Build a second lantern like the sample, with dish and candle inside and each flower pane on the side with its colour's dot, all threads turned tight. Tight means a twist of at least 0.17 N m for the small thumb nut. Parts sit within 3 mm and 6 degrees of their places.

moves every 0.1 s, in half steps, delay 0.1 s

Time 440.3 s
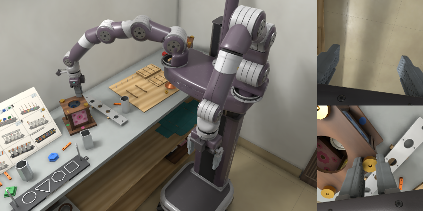C541 R383742557500600500495500600033e437643547 L535701408501600501575500434094e560587440

R501498502501482502500
R501494502501444502500
R502494499500404500500
R504496498500388500500
R503498501500386500500
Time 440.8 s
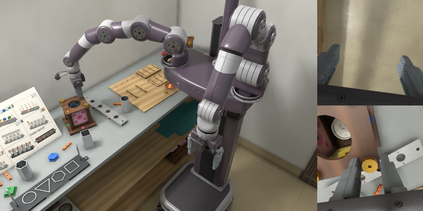C541 R382742557499600501436499577033e438643547 L535701408501600501575500434094e560587440

R503498501500386500500
R503498501500386500500
R503498501500384500500
R504498500502384499500
R504498500502384499500
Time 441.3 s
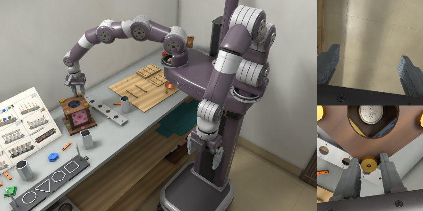C541 R382742557499600501403499477033e438643547 L535701408501600501575500434094e560587440

R502496499499386498500
R502496499499386498500
R503498501500384500500
R503498501500386500500
R503496501500386500500
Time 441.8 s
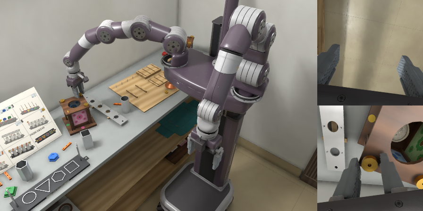C541 R382742557500600500477500403033e437643547 L535701408501600501575500434094e560587440

R504496500500386500500
R504498500500384500500
R502498499502386499500
R502498499502386499500
R503498501500386500500
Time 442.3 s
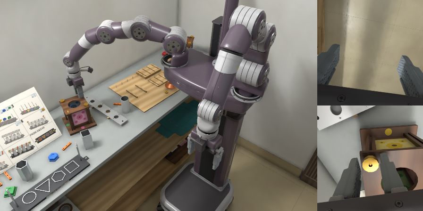C541 R382742557500600501577500436033e437643547 L535701408501600501575500434094e560587440

R503496501500386500500
R503496501500384500500
R503496501500386500500
R503498501500386500500
R502498499500384500500
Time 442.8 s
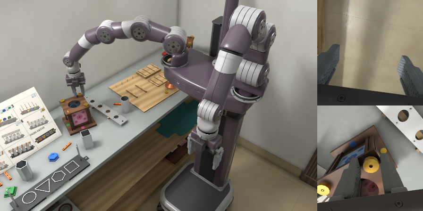C541 R382742557500600501592500539033e437643547 L535701408501600501575500434094e560587440

R504498498500386500500
R504496500500392500500
R503496501500432500500
hold
hold
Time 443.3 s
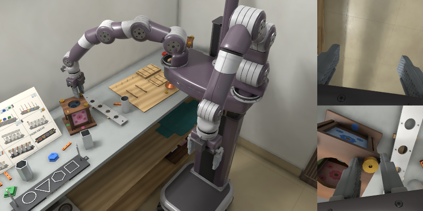C541 R382742557500600501541499591033e437643547 L535701408501600501575500434094e560587440

hold
R503498501499550503467
R504498500499600503500
R504498498500614500500
R504498498500616500500
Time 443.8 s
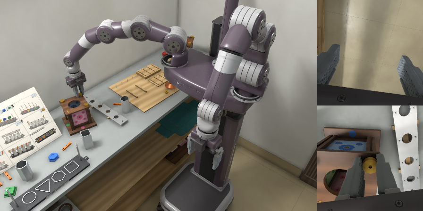C541 R382742557500600501585500552022e437643547 L535701408501600501575500434094e560587440

R502498499498616501500
R501498497498618501500
R501498497500616500500
R501498497498616501500
R501498497499616503500
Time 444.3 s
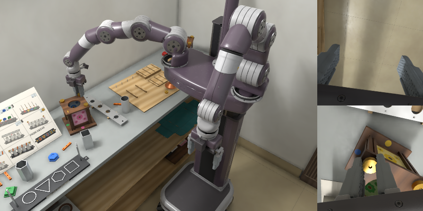C541 R383742557500600500584500446022e437643547 L535701408501600501575500434094e560587440

R501498497501616502500
R499498498499616503500
R499498498499616503500
R499498498498618501500
R500498500498616501500
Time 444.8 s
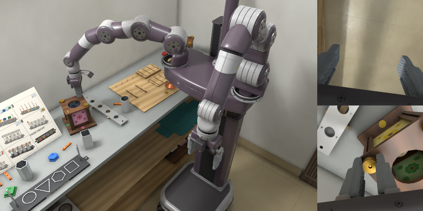C541 R383742557500600501488501401022e437643547 L535701408501600501575500434094e560587440

R500498500499616503500
R500498500499616503500
R501498502499614503500
R501498502501616502500
R501498502501616502500
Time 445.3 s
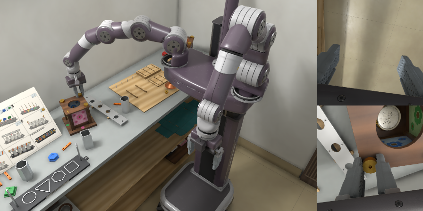C541 R382742556500600501406500467022e437643547 L535701408501600501575500434094e560587440

R501498502499616503500
R502498504499616503500
R504498503501618502500
R504498503500616500500
R504498503500616500500
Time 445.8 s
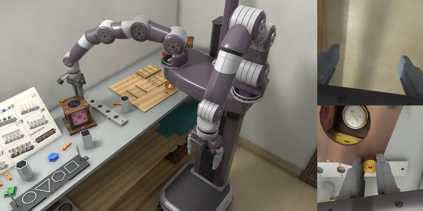C541 R382742557500600500429500570022e437643547 L535701408501600501575500434094e560587440

R505498502500616500500
R504498500500608500500
R504498500500566500500
hold
R504496500500504500500
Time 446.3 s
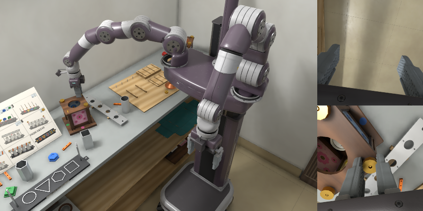C541 R382742557500600500496500600022e437643547 L535701408501600501575500434094e560587440

hold
hold
R504496500500492500511
R504496500500478500500
R504496500500442500500
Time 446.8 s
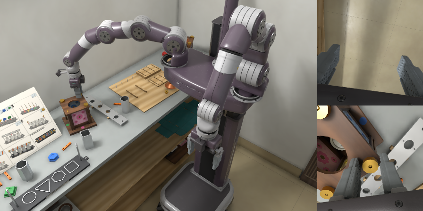C541 R382742557500600500489500599033e437643547 L535701408501600501575500434094e560587440

R502498499500404500500
R502498499500388500500
R503498501500386500500
R503498501500384500500
R503498501500384500500
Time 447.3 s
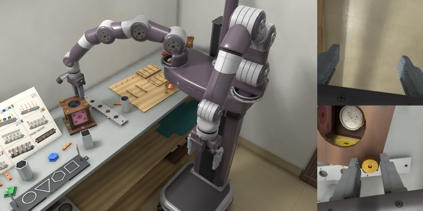C541 R382742557500600500409500542033e437643547 L535701408501600501575500434094e560587440

R502496499500386500500
R504496498500384500500
R504496500500386500500
R503498501500384500500
R503498501500386500500
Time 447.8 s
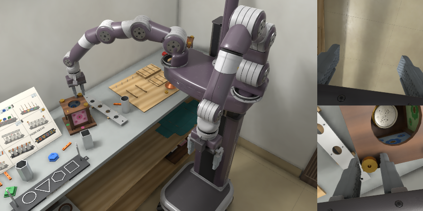C541 R382742557500600500422500437033e437643547 L535701408501600501575500434094e560587440

R503498501500386500500
R503496501500386500500
R504498500502384499500
R504498500502386499500
R502498499500384500500
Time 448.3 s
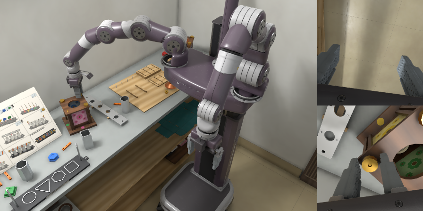C541 R382742557500600501521501402033e437643547 L535701408501600501575500434094e560587440

R502496499500384500500
R503496501500386500500
R503496501500386500500
R503498501500384500500
R503498501500386500500
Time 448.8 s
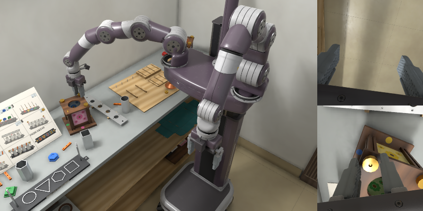C541 R382742557500600500597500476033e437643547 L535701408501600501575500434094e560587440

R504498500501386502500
R504496498501386502500
R502496499500388500500
R503498501502386499500
R503498501500392500500
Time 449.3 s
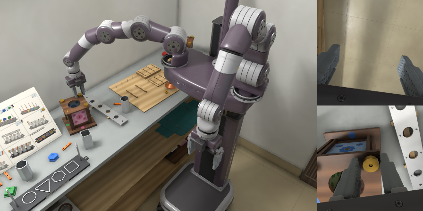C541 R382742557500600501565500576033e437643547 L535701408501600501575500434094e560587440

R502496499500434500500
hold
hold
hold
R503498501498550501467
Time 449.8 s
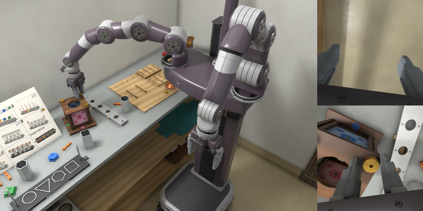C541 R382742557500600501541499591033e437643547 L535701408501600501575500434094e560587440

R503498501499600503500
R504498500501614502500
R504498500500616500500
R504498498498618501500
R504498498498618501500
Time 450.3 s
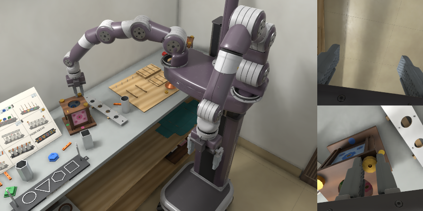C541 R382742557499600501599501510022e437643547 L535701408501600501575500434094e560587440

R504498500500616500500
R504498500498616501500
R504498498498614501500
R504498498498616501500
R504498498498618501500
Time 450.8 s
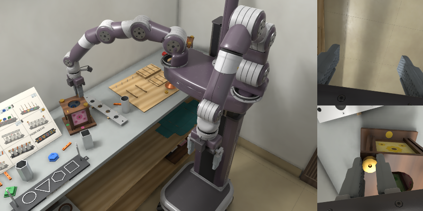C541 R382742557499600501553501415022e437643547 L535701408501600501575500434094e560587440

R504498500498618501500
R504498500498616501500
R504498500498616501500
R504498498498616501500
R504498498498616501500
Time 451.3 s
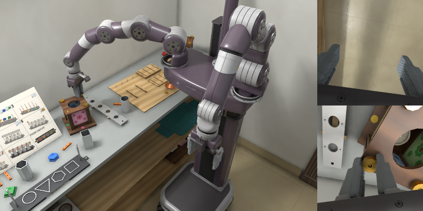C541 R382742557499600501447500415022e437643547 L535701408501600501575500434094e560587440

R504498498498616501500
R504498498498616501500
R504498498498616501500
R504498500498616501500
R504498500498616501500
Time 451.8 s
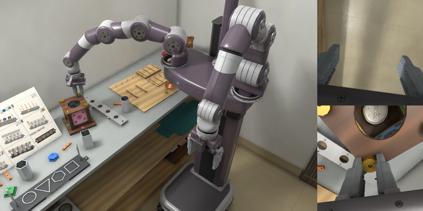C541 R382742557500600501401500510022e437643547 L535701408501600501575500434094e560587440

R504498498499616503500
R504498498499614503500
R504498498498616501500
R504498498500616500500
R504498498500608500500
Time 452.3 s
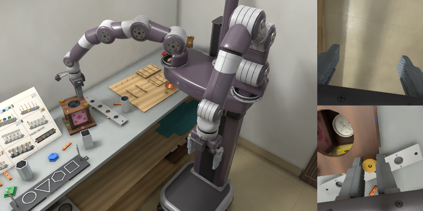C541 R382742557500600500465499594022e437643547 L535701408501600501575500434094e560587440

R502498499500568500500
R502498499500522500500
hold
hold
R502498499500492500511
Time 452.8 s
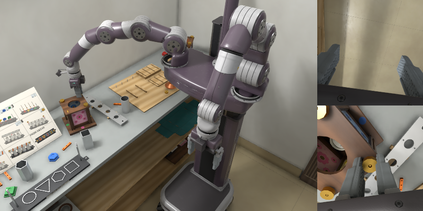C541 R382742557500600501495499600022e437643547 L535701408501600501575500434094e560587440

R502498499500478500500
R502498499500442500500
R503496501500404500500
R503496501500388500500
R504496500500386500500
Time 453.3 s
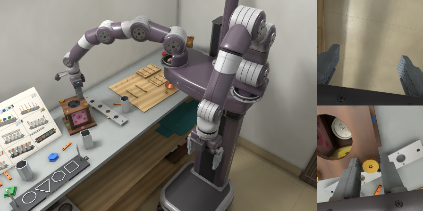C541 R382743557500600501436499576033e437643547 L535701408501600501575500434094e560587440

R504496500500384500500
R503496501500386500500
R503498501500388500500
R503498501500386500500
R503498501500386500500
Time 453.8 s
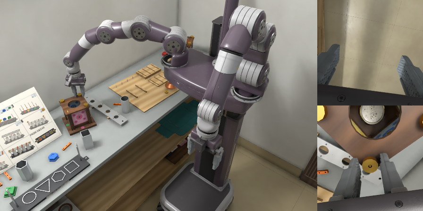C541 R382742557499600501403500477033e437643547 L535701408501600501575500434094e560587440

R503498501500384500500
R504498500500386500500
R504496498500386500500
R502496499502384499500
R503498501502384499500
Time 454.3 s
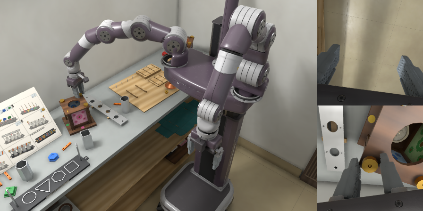C541 R382742557499600500478500403033e437643547 L535701408501600501575500434094e560587440

R504498500500386500500
R503496501500384500500
R503496501502386499500
R503498501502386499500
R502498499500386500500
